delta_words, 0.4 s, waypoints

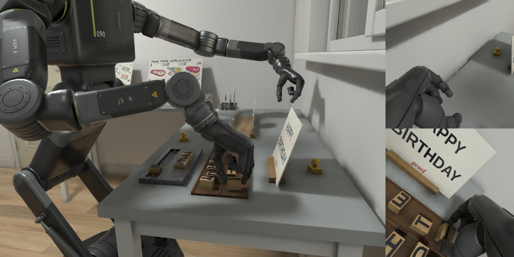R 81 260 558, 0 100 0, 98 0 -18, 13, tips 15 26 124, 16 66 125, 6 44 70, -10 40 62, -21 40 57. L 336 161 1003, -35 86 -37, -72 0 69, 19, tips 15 -23 124, 15 -70 125, 6 -44 75, -10 -40 66, -21 -39 60. Base. Camera 292, -1 25 97, 100 4 0

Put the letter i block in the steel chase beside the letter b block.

R left 39 up 31 away 28 cw 1 tipright 1 close 13t501513497i502487496m500500495r500500496l500500498 L right 0 tipaway 0 open 1t500500501i500500500m499500499r500500500l501500499 B500500500
